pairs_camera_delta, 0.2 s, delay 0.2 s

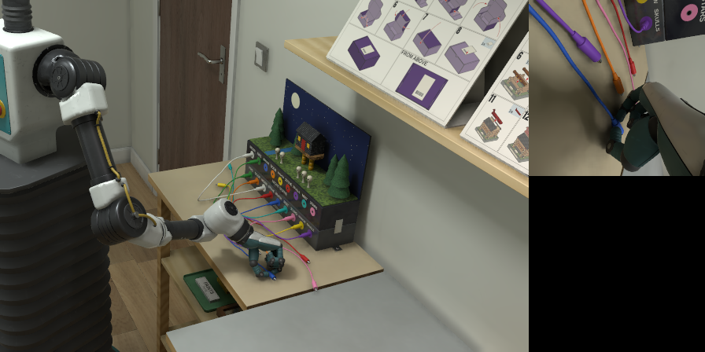R 21 271 1761, 26 97 -3, 83 -20 52, 1, tips 18 34 106, 19 57 107, 7 44 67, -10 40 59, -21 40 54. Base. Camera 1067, 8 -88 -47

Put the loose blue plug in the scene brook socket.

position x=+1 y=-36 z=-10 grip=-1 thumb thumb_x=+1 thumb_y=+5 thumb_z=-2 index index_x=+1 index_y=-6 index_z=-2 middle middle_x=+0 middle_y=+1 middle_z=-4 ring ring_x=-1 ring_y=+2 ring_z=-3 little little_x=+0 little_y=+2 little_z=-2 | base forward=+0 left=+0 turn_left=+0.0
